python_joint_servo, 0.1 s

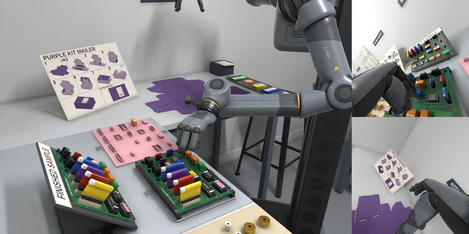R joints 49 74 -17 116 -110 93 -136, 508 -196 1239, 0 0 -100, 100 0 0, 96, tips 17 -13 122, 29 106 123, 6 107 125, -18 107 121. L joints -31 21 4 115 -39 -71 87, 337 547 917, 12 39 -91, -22 -89 -41, 0, tips 23 -43 81, 23 -41 121, 6 -44 75, -13 -40 67. Torso joints 755. Base. Camera 158 1225 1342, 26 -88 -41, -96 -28 0
right.servo_j([0.862, 1.291, -0.305, 2.030, -1.913, 1.626, -2.379])
right.gripper.move(0.096)
right.move_thumb(0.017, -0.013, 0.122)
right.move_index(0.029, 0.106, 0.123)
right.move_middle(0.006, 0.107, 0.125)
right.move_ring(-0.018, 0.107, 0.121)
left.servo_j([-0.544, 0.372, 0.065, 2.002, -0.675, -1.242, 1.521])
left.gripper.move(0.000)
left.move_thumb(0.023, -0.043, 0.081)
left.move_index(0.023, -0.041, 0.121)
left.move_middle(0.006, -0.044, 0.075)
left.move_ring(-0.013, -0.040, 0.067)
torso.move(0.755)
base.move(0.000, 0.000, 0.000)

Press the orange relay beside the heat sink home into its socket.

right.servo_j([0.864, 1.289, -0.308, 2.030, -1.915, 1.626, -2.377])
left.servo_j([-0.542, 0.374, 0.070, 2.009, -0.668, -1.248, 1.511])
left.move_thumb(0.023, -0.044, 0.081)
left.move_index(0.023, -0.045, 0.124)
